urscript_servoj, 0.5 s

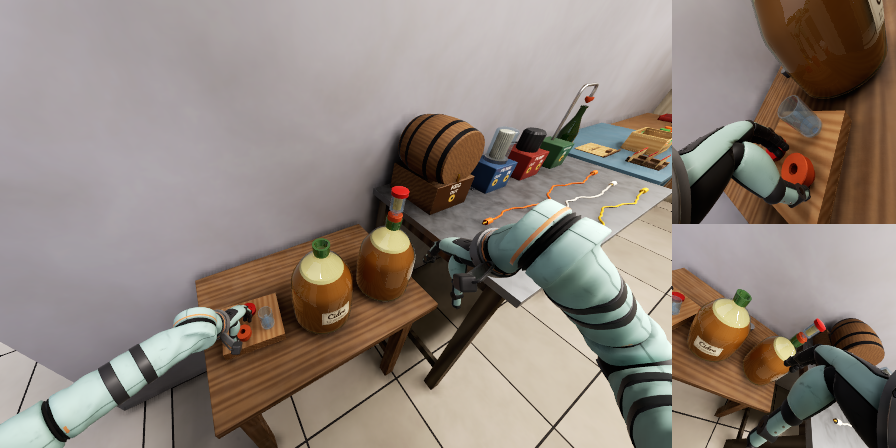R joints 35 55 -1 144 117 -150 115, 385 -255 1041, 0 0 -100, 100 0 0, 81, tips 13 -10 103, 18 89 104, 3 90 105. L joints 38 43 -51 92 44 -59 55, 517 171 737, 0 0 -100, -95 32 0, 50, tips 13 -9 105, 18 -71 105, 4 -71 105. Torso joints 250. Base. Camera 144 -15 1387, 77 -14 -63, -17 -99 2
servoj([0.6039, 0.9576, -0.0129, 2.5148, 2.0499, -2.6212, 2.0080]) # right
rq_move(0) # right
set_thumb([0.013, -0.010, 0.103]) # right
set_index([0.018, 0.089, 0.104]) # right
set_middle([0.003, 0.090, 0.105]) # right
servoj([0.6581, 0.7468, -0.8979, 1.6131, 0.7674, -1.0216, 0.9594]) # left
rq_move(97) # left
set_thumb([0.013, -0.009, 0.105]) # left
set_index([0.018, -0.071, 0.105]) # left
set_middle([0.004, -0.071, 0.105]) # left
set_torso([0.250])
set_base([0.000, 0.000, 0.0000])

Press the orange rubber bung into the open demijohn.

servoj([0.6490, 0.7299, -0.9035, 1.5807, 0.7406, -0.9900, 0.9469]) # left
rq_move(121) # left
set_thumb([0.013, -0.012, 0.105]) # left
set_index([0.018, -0.066, 0.105]) # left
set_middle([0.004, -0.066, 0.105]) # left
set_base([0.000, 0.000, -0.0002])
